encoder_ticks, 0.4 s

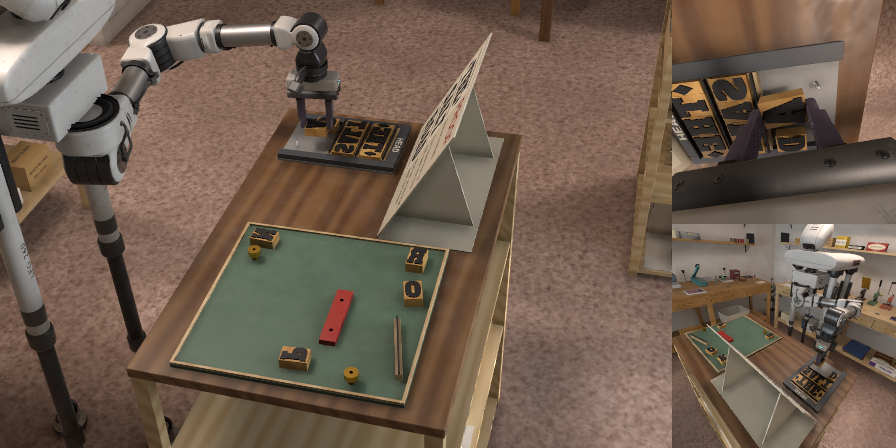R joints -101 97 80 99 81 98 84, 565 392 75, 1 0 -100, -100 -10 -1, 49. Torso joints 611. Base. Camera 1181 -1363 1226, -25 75 -61, 96 28 -5
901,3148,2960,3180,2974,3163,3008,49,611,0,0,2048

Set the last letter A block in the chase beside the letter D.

908,3139,2974,3101,3003,3158,3153,40,611,0,0,2048
